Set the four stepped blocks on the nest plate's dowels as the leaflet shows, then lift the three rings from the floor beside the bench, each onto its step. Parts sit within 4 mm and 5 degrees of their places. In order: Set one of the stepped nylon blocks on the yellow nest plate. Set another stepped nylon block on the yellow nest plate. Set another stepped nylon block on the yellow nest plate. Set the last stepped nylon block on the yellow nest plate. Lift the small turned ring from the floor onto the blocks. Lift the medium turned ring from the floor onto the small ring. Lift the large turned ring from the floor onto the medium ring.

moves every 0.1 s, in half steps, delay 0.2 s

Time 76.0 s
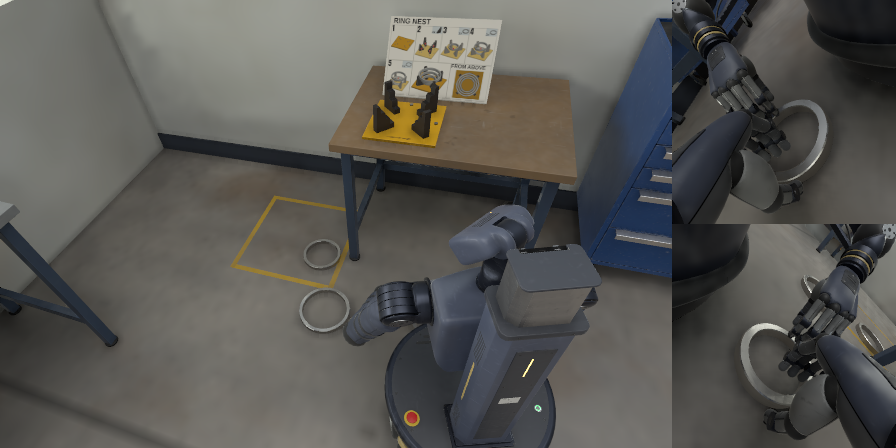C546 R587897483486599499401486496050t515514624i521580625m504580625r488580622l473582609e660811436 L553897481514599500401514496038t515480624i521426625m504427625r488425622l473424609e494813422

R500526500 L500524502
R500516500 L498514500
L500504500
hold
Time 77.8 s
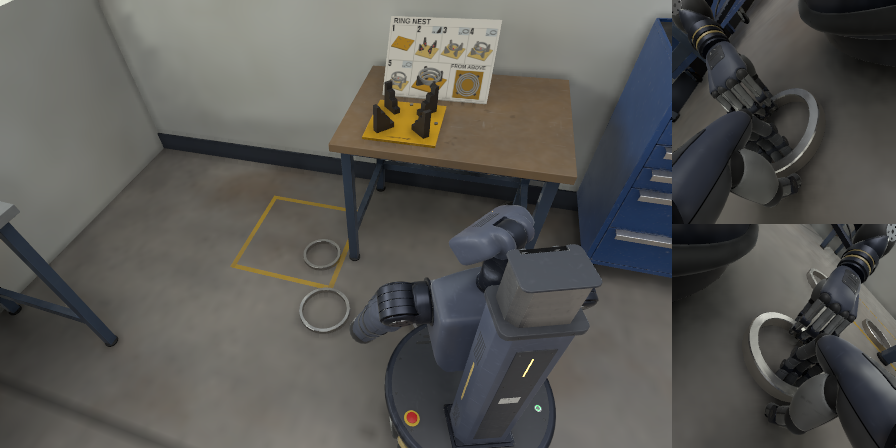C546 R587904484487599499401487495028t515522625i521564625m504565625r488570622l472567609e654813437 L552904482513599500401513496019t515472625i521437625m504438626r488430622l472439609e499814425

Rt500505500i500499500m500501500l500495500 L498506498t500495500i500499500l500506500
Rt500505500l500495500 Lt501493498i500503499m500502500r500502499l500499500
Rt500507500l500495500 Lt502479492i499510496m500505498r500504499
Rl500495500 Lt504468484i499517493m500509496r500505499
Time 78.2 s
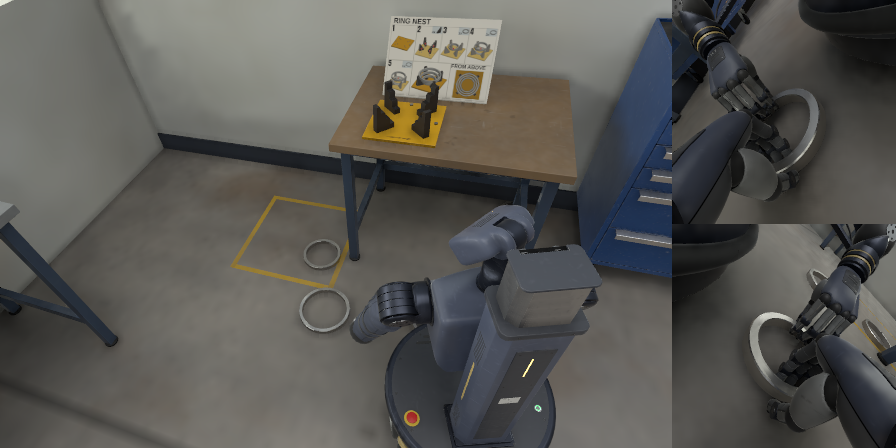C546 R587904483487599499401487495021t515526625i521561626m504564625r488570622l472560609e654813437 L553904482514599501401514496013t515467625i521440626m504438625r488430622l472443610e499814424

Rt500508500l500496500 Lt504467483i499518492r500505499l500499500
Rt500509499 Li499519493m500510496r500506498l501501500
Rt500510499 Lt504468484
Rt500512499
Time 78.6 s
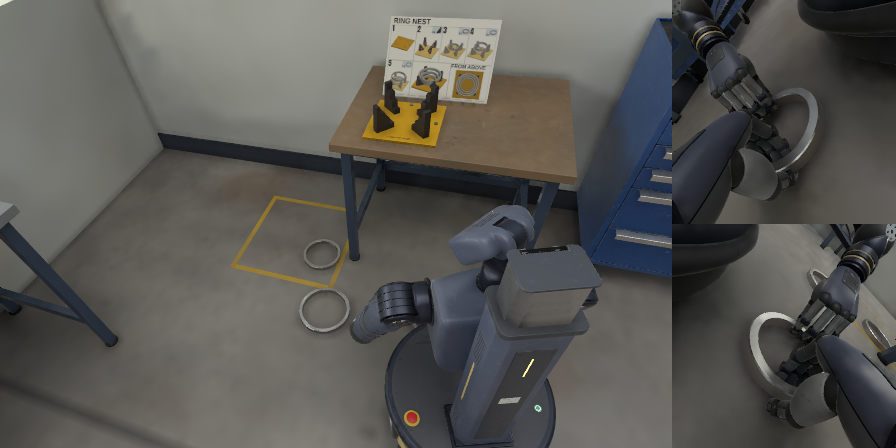C546 R587904484487599499401487495021t515527626i521562626m504564626r488570622l472555609e654813437 L552904482514599502401514496010t515464624i521441625m504438625r487431622l472442609e499814424

L500504498m501510496
Rt500509497i500494498m500498499r500498499l500505500
Rt502522491i500487496m500494498r500496499
Rt504534482i499480492m500490496r500494498
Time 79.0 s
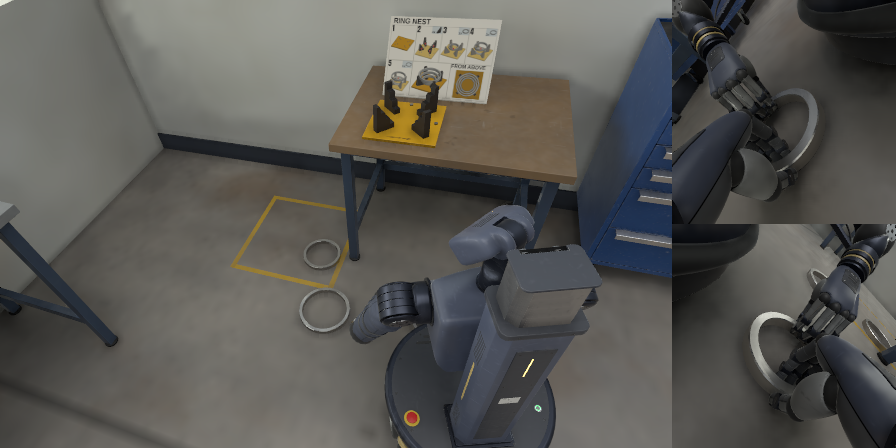C546 R587904484487599499401487495013t515535626i521562626m504564626r488570622l472553609e654813437 L552904482514599502401514496009t515464624i519441625m503439625r487432621l472443609e499814424

Rt504535481i499479491m500490496l501503500
R496500499t504535482m500490496l501502500 L500502498
R496492499e499488506 L500494498e502490500
R498482498e499476506 L500484498e502480500
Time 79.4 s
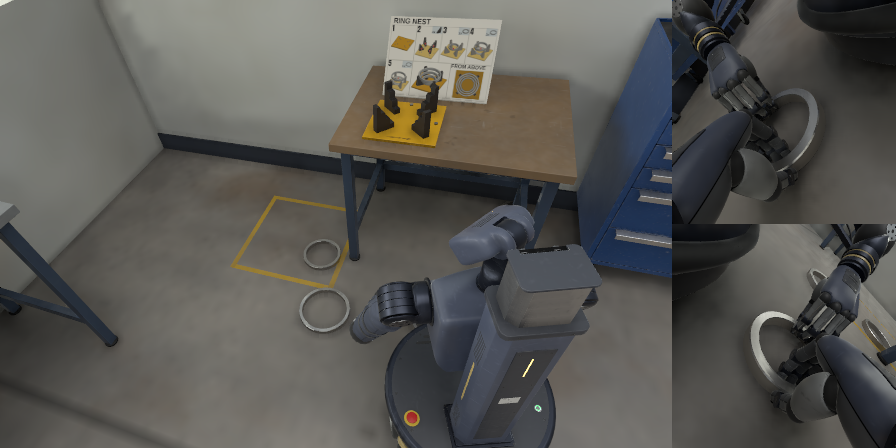C546 R587904484486599500401486495009t515537624i522561625m504563625r488570622l472556608e654813437 L552904482514599501401514496009t515464624i519441625m504439625r487432621l472443609e499814424

R498468502e500468502 L502468502500498500500e502468500
R498456502e502462500 L499458504e498462500
R498448502e506458499 L500448502e492458497
R500442500e512456498 L502444500e491456495
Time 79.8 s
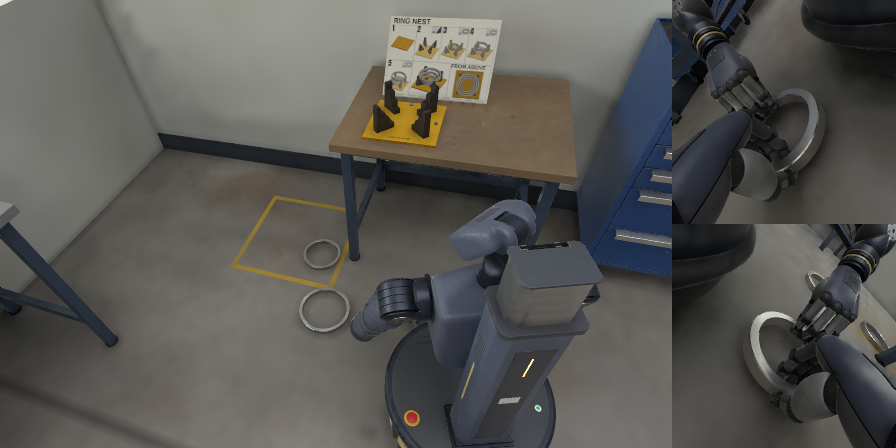C546 R587900483487599499401487495009t515537624i522560625m504563625r488570622l473557609e654809437 L552900482513599501401513496009t515464624i519441625m504439625r487432621l473443609e500810424

R500446500e510456498 L502446500e492456497
R500450500e506458499 L500452500e496458497
R498456500e500460500 L500458502e500460500
R500458500e500460500 L500458502e500460500
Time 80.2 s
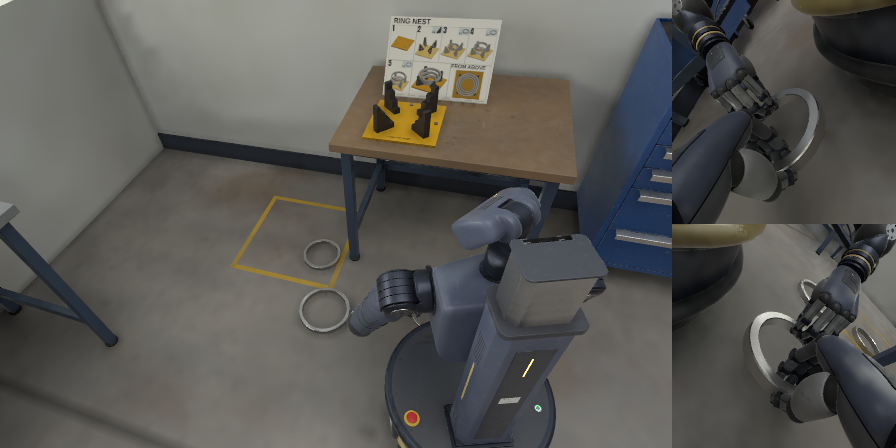C546 R587890483487599499401487495009t515537624i522560625m504563625r488570622l473557609e655800437 L552890482513599501401513496009t515464624i519441625m504439625r487432621l473443609e498801424

R500456500e502460500 L500456500i501519492r501504499l499500500e498460500
R500456500e502458500 L500456500e500460500
R500456500e500458500 L500456500e500458500
R500454502e502458498 L500454500e498458500
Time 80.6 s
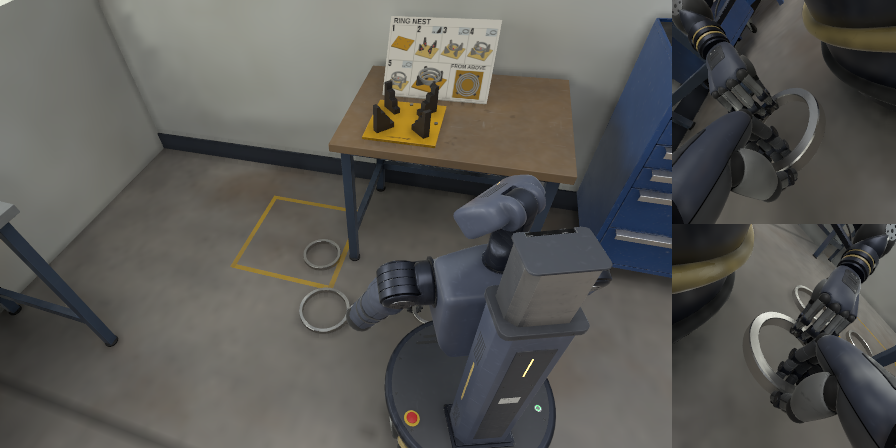C546 R587881483487599499401486495009t515537624i522561625m504563625r488570622l473557609e656791437 L552881482513599501401513496009t515464624i520441625m504439625r487432621l473443609e498792424

R500454502e502458498 L500456500e498458500
R500454500e502458498 L500456500e500458500
R500454500e502458500 L500454500e500458498
R500456500e500458500 L500456500e500458500
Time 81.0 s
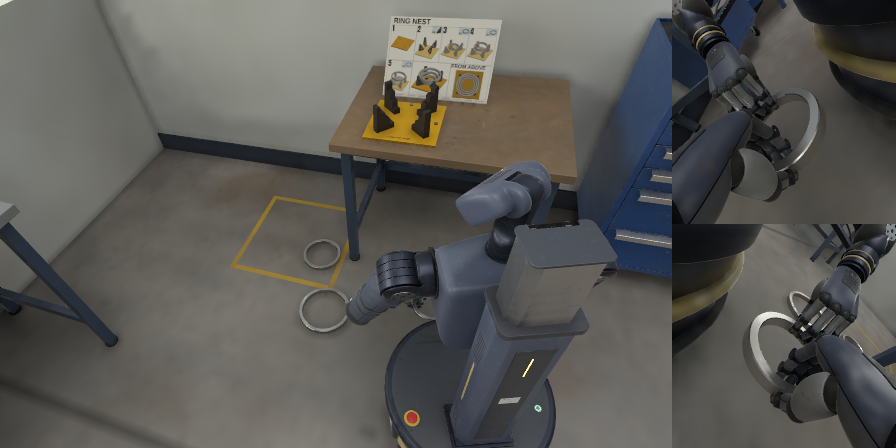C546 R587870483487599499401487495009t515537624i522560625m504563625r488570622l473557609e656781437 L552871482513599501401513495009t516465624i522442625m504439625r488432621l472444609e498783424

R500454500e502458500 L500456500e498458500
R500454500e502458500 L500454500e498458500
R500456500e500458500 L500456500e500458500
R500456500e500458500 L500456500e500458500
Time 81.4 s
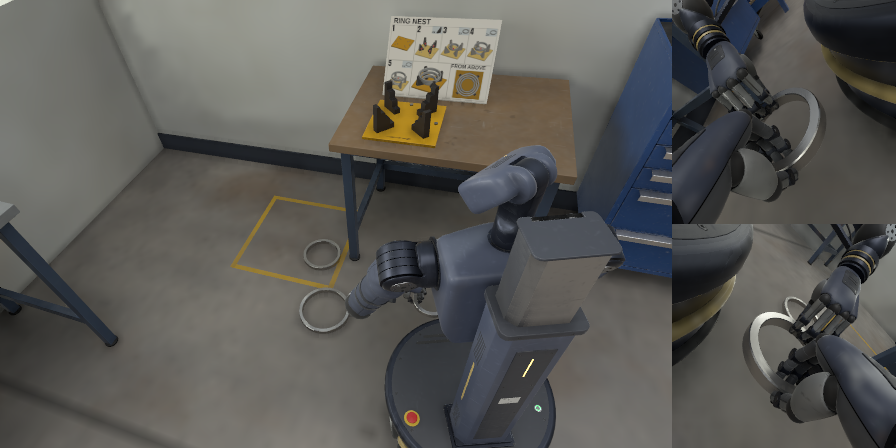C546 R587861483487599499401487495009t515537624i522561625m504563625r488570622l473557609e655772437 L552861482513599501401513495009t516465624i522442625m504439625r488432621l472443609e498774424

R500454500e502458500 L500454500e498458500
R500454502e502458500 L500454500e498458500
R500454500e502458500 L500456500e498458500
R500458500e500458500 L500458500e502458500
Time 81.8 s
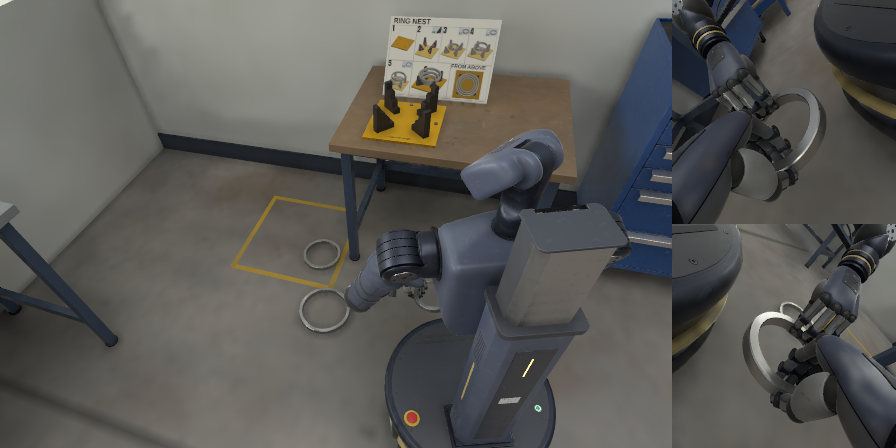C546 R587852483486599499401486495009t515537624i522561625m504563625r488570622l473557609e655763437 L552852482513599501401513496009t516465624i522442625m504439625r488432621l472443609e498764424

R500466500e492460501 L500466500e508460503
R500476500e492470501 L500476500e508470503
R500484500e494486499 L500486500e504484503
Rt505535482i498479491e500498500 Le500496500
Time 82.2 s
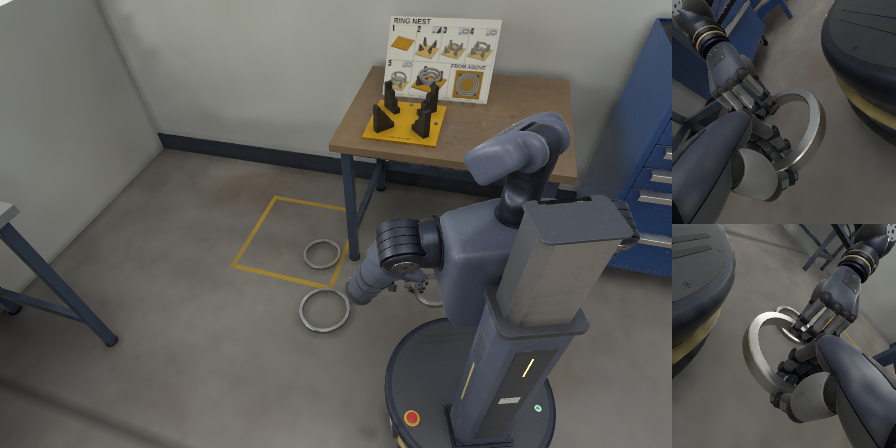C546 R587844483486599499401486495009t515537624i522561625m504563625r488570622l473557609e654754437 L552845482513599501401513496009t516465624i522442625m504439625r488432621l472443609e499755424

hold
hold
hold
hold
R500476500i496478490 L500476500t503468485i498519491m500510495r499504499l501499500
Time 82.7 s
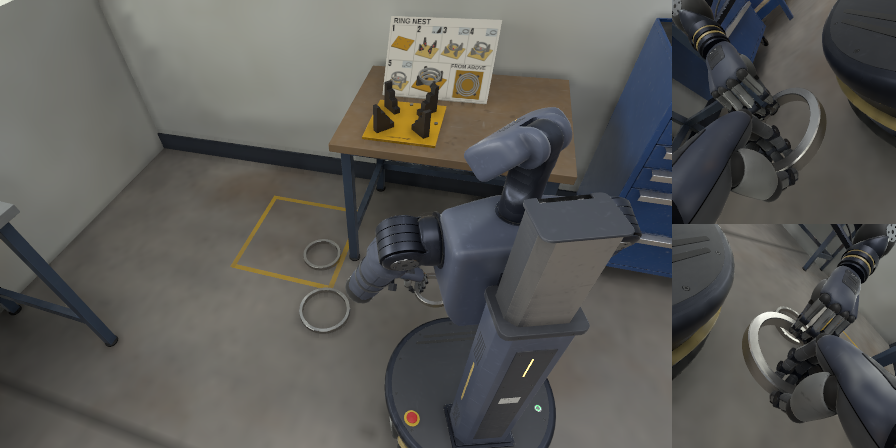C546 R587844483487599499401487495009t516537624i524560625m504562625r488570622l473557609e654752437 L552844482513599501401513496009t516465624i522442625m504439625r488432621l472443609e500753424

R502454500 L502454500
R504430501 L504430501
R504414501i493477490 L502414502
R504400501 L501400504
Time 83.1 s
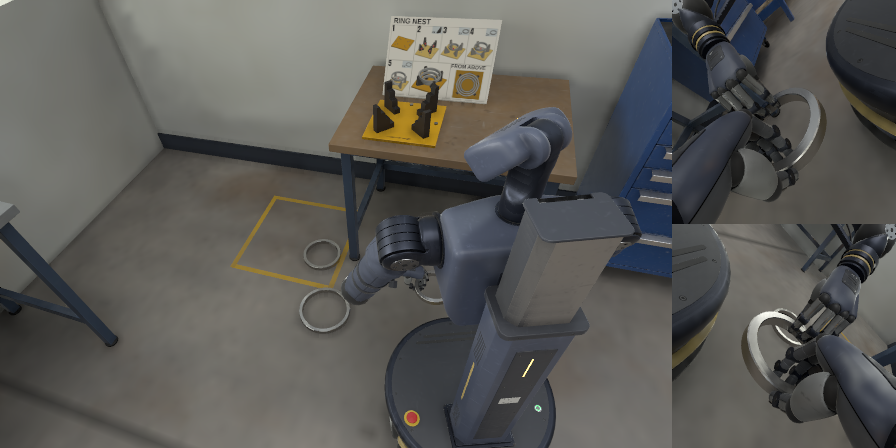C546 R587838483487599499401487495009t517536625i527559625m504562625r488569621l473557609e657751437 L553838482513599501401513496009t516465624i523442625m504439625r488432621l473443609e497753423

R504392501 L504394503
R506390503i503481492e555466513 L504390501
R506390503e548466516 L504388501
R503388505e542468515 L504388501
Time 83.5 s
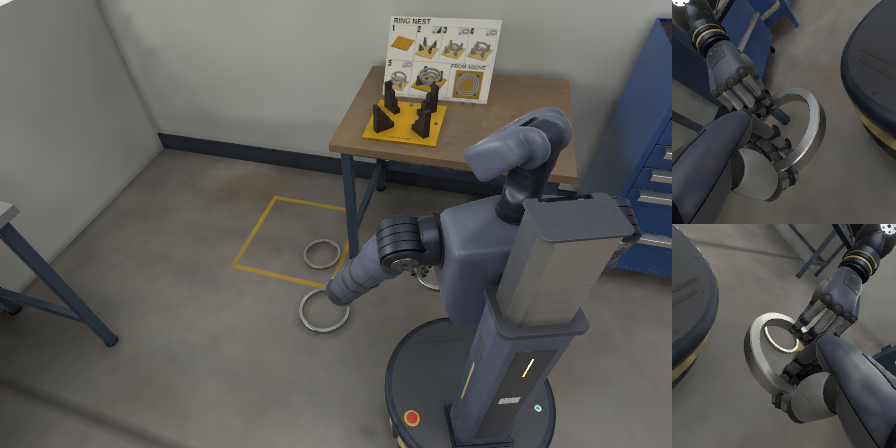C546 R588816483487599499401487495009t513537624i516560625m504562625r488569621l473557609e670746437 L553816482513599501401513495009t516465624i523442625m504439625r487432621l473443609e486749420

R504388503i500479491e536468516 L504390503
R504388503e532466517 L504390503
R506390503 L504390503
R506390501i496478490 L504388503
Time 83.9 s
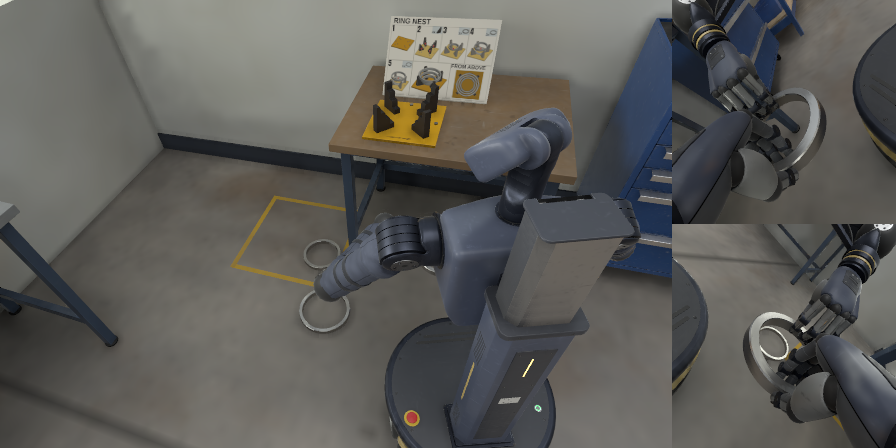C546 R589793484487599500401487495009t515537624i523560626m504562625r488569621l473557609e680739440 L554793483513599501401513495009t516465624i523442625m504439625r487432621l473442609e478744421

R506388501 L504390503
R504388503 L504390503
R504390503t508535482i504481493 L504390501
R504390503 L504390501
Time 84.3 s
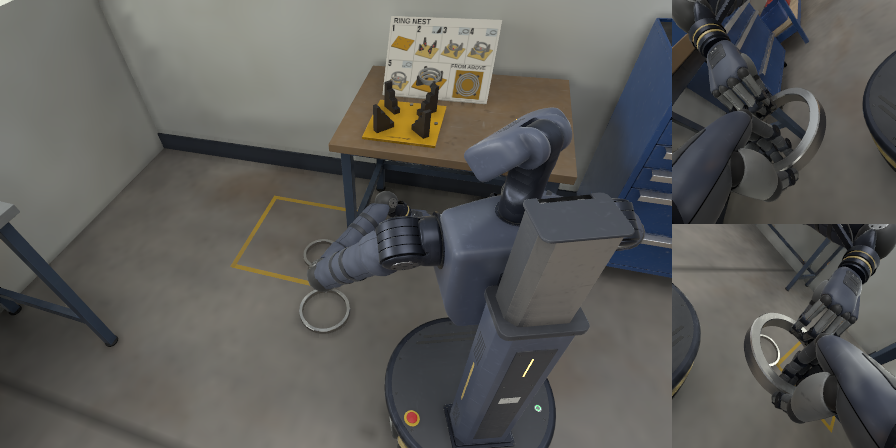C546 R590769484487599500401487495009t513537624i516560625m504562625r488569621l473557609e685731444 L555769483513599501401513495009t516465624i523442625m504439625r487432621l473442609e473738426

R506388503 L504388501
R506388503i502479492 L504388501
R504390503 L504390501
R504388503 L504390503
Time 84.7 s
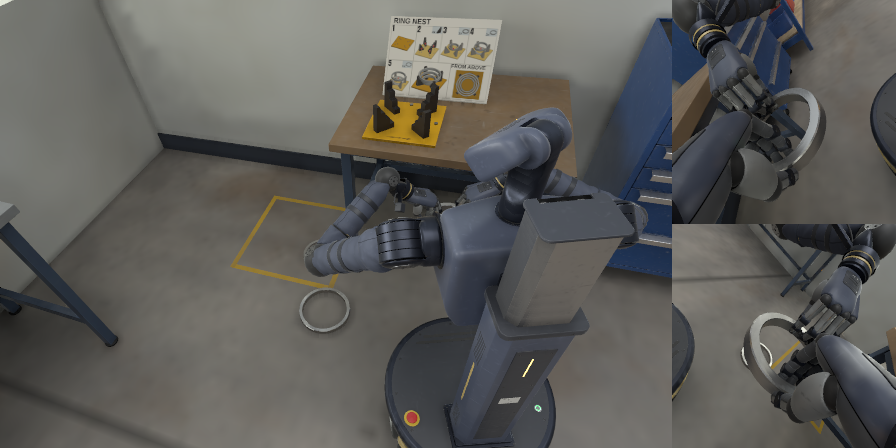C546 R591746484486599499401486495009t514537624i519561626m504563625r488569621l473557609e687724451 L556746483513599501401513496009t516465624i523442625m504439625r487432621l473443609e472732435

R504388501i499478491m501490496 L504388503i496520491m501510495r501504499
R504390501 L504388501
R504390501 L504390501
R504388501i497477489m500491496 L504390503t508468485i504518492
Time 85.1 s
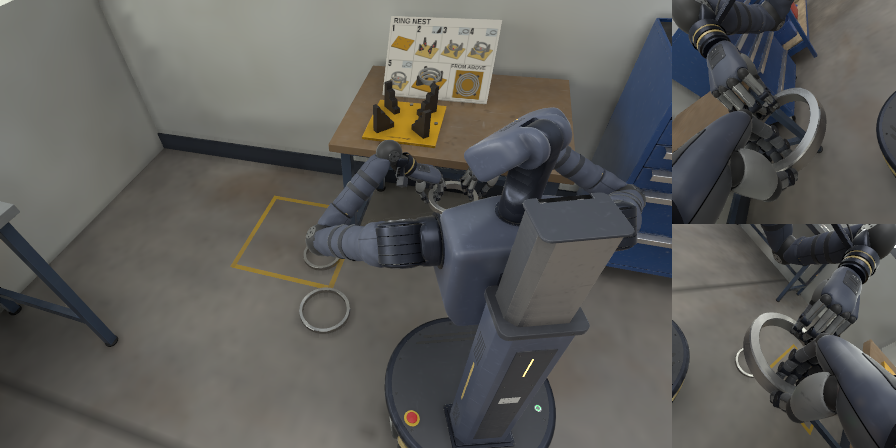C546 R591725485486599499401486495009t516537624i522561626m504562625r488569621l473557609e686715459 L557725484513599501401513496009t515465624i521442625m504439625r487432621l473442609e474724447

R504392501 L504392503
R504402501 L502400500
R504412501 L502412500t507468485i500520491
R504432501 L502432500
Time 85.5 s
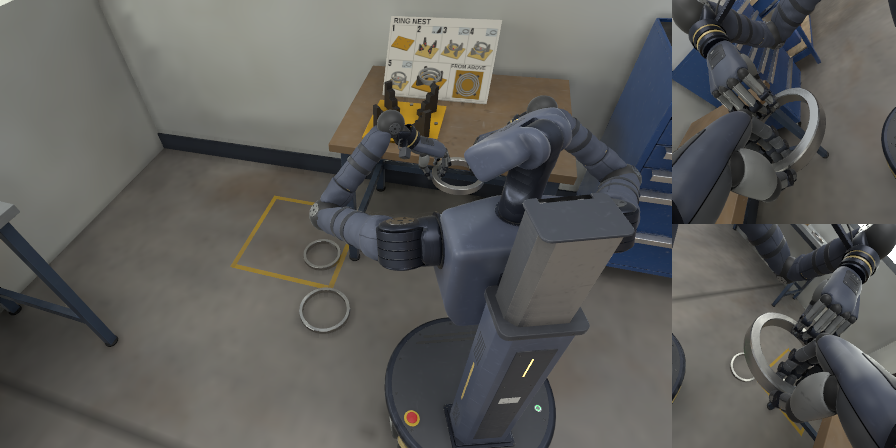C546 R592702485486599499401486495009t517537625i522560626m505562625r488568621l473557609e683704468 L558702484513599501401513496009t513465624i520442625m505440624r488432621l473442609e477712459

R502450500 L502452500
R502472500 L500474500
hold
Rt504534482i498478490 Li493520490
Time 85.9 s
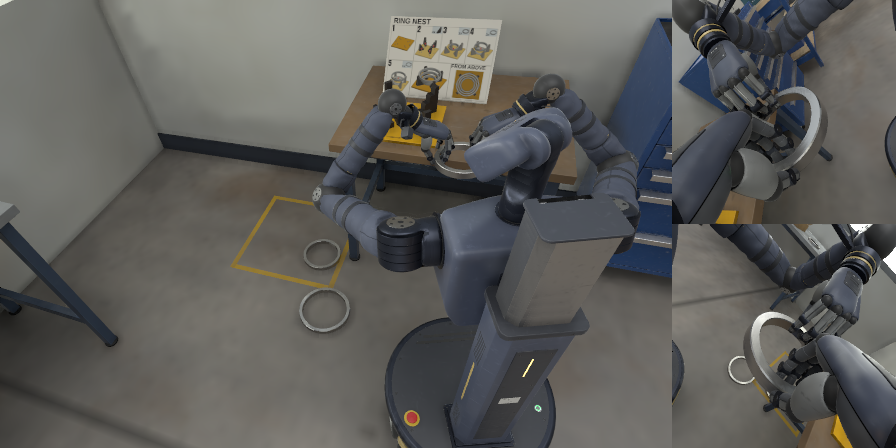C546 R593686485486599499401486495009t516537624i522560626m505562625r488569621l473557609e679695473 L558687484513599501401513495009t517466624i527442625m505440624r489432621l473442609e480702466

L498498498
Ri496477490 B501500500
Ri491475488 B507500504
Lt502467484i492521489 B519500513
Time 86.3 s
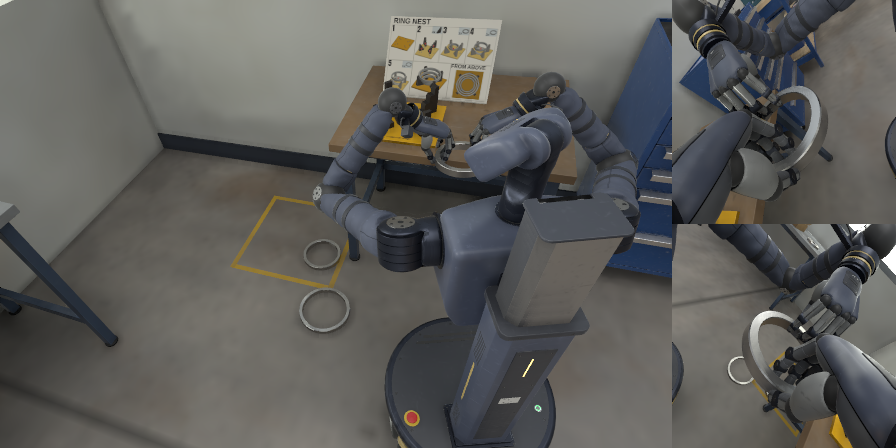C546 R593686485486599499401486495009t519536625i529560625m505562625r489569621l473557609e679694473 L559686484513599501401513495010t518466624i527442625m505440624r489432621l473442609e481701466

B533501524
R499502508i495476489 B545501533
R497500506 L493500503 B553502538
Rt504534483i497477490 B559502542
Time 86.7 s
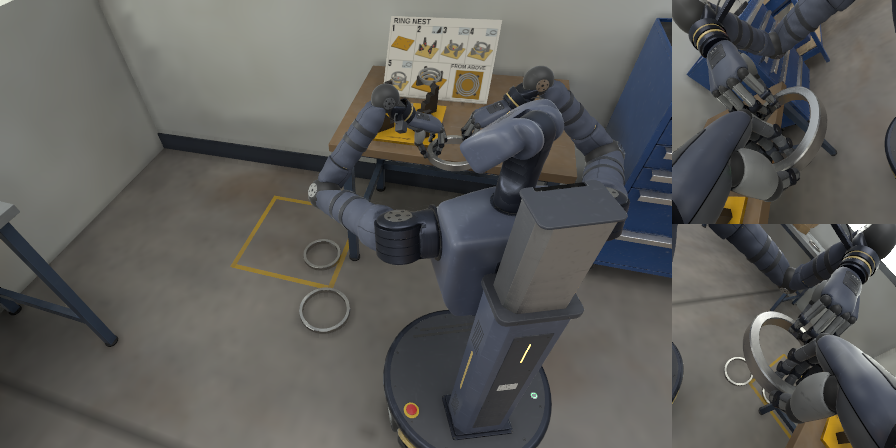C546 R589686493486599499401486491009t517537624i524560626m505562625r488570621l473557609e675694485 L554686490513599502401513492009t517465624i525442625m505440624r488432621l473442609e477701470

Rt506534483i500478491 B561502543
B559502541
Ri497476489 B554502539
B546502533
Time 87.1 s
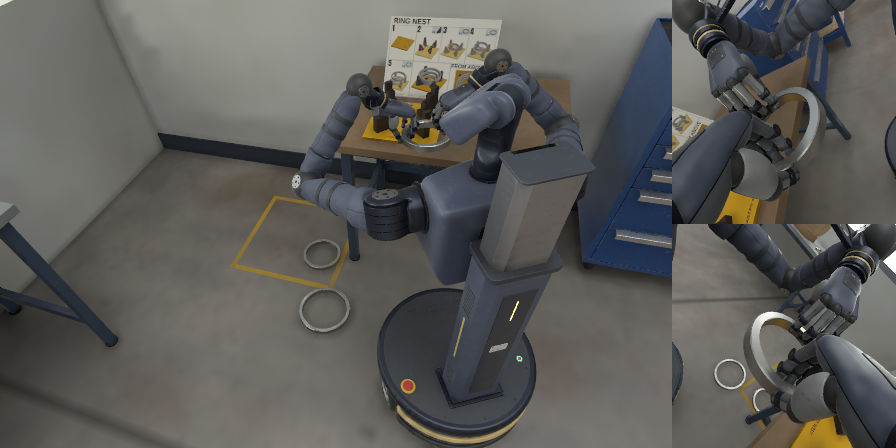C546 R570686522487599497403486478009t515537624i524561626m505562625r488569621l473557609e659694520 L536686514513599503403513478009t517465624i524442625m504440624r488432621l473442609e465701482

B534501524
Rt507534483i502479491r501495499 B521501514
R507496495i503480492 L505496495 B509500504
B501500492
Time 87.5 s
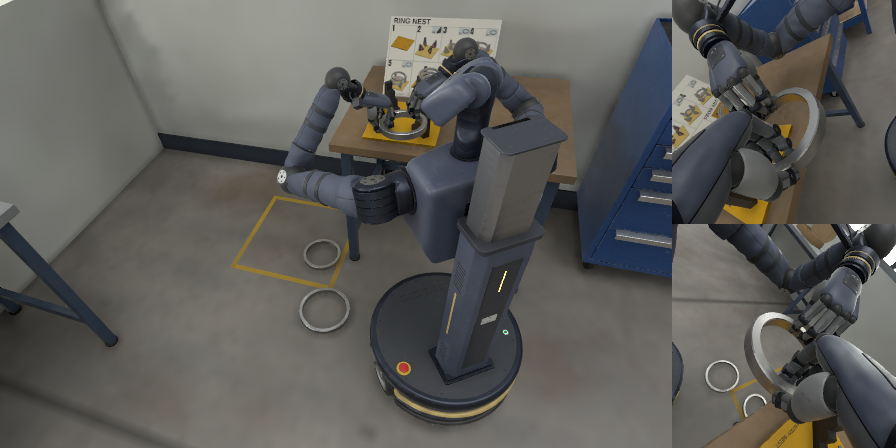C546 R555686538487599495406486469009t513537624i517561625m505562625r488569621l473557609e643694548 L523687528513599504406513469009t517465624i524442625m504440624r488432621l473442609e453701489

Ri498477490 B499500478
B500500464
R504498503i502479491 B500500451
Rt508534483i504480492 L502496500 B500500441
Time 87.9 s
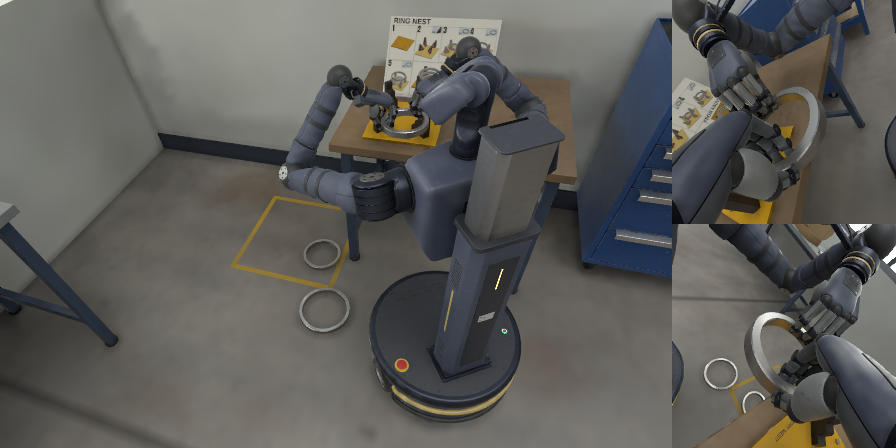C546 R560686539487599496405486472009t514537624i516561625m505562625r489569621l473557609e645695548 L526686530513599504405513473009t517465624i524442625m504440624r488432621l473442609e454701494

B500500434
Ri500477490r499496499 B500500429
R502498500i501478491 B500500427
R502498498i498477490 L500496498 B500500428
